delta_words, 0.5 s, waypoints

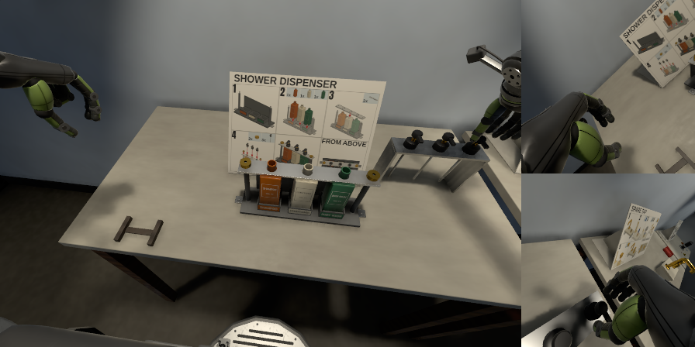R 549 366 434, 1 100 -1, 92 -1 38, 46, tips 15 16 124, 21 77 126, 4 77 125, -12 78 122, -28 80 109. L -330 261 342, 1 100 0, -29 0 -96, 33, tips 15 -23 125, 23 -71 125, 7 -71 125, -10 -40 66, -21 -39 59. Base. Head 7 50. Camera 570, 0 77 64, 100 0 0

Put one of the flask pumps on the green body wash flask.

R left 1 down 43 away 1 open 1t500500500i500501500m500500500r500500500l500500500 L right 0 tipaway 0 open 1t500500500r500500500l500500499 B500500500
